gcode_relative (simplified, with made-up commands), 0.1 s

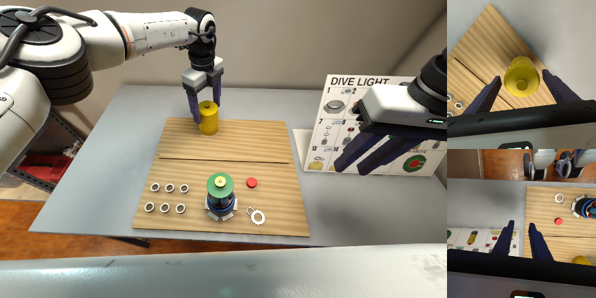R 301 -264 1025, 0 0 -100, 19 98 0, 34. L 601 38 905, 0 0 -100, 78 -63 0, 96. Base. Head -2 55. Camera 142 -2 1324, 57 -2 -82, -4 -100 0

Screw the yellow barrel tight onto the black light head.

T2 G91 G1 X0.1 Y0.4 Z-1.4
